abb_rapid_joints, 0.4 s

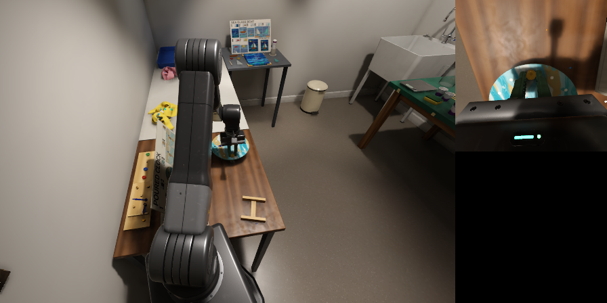R joints 29 58 79 -2 50 -13, 484 -322 69, -11 3 -99, 26 97 0, 18. Torso joints 533. Base. Camera -96 -34 775, 62 -28 -73, -41 -91 0
MoveAbsJ [29.4,57.7,78.9,-2.2,49.5,-12.8], vmax, fine, tool0;
g_MoveTo 17.9;
Set_torso [533.3];
Set_base [0.0,0.0,0.0];

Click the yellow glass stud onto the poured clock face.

MoveAbsJ [29.4,58.9,78.5,-2.1,48.6,-12.8], vmax, fine, tool0;
g_MoveTo 0.0;
Set_base [-0.1,-0.1,0.0];
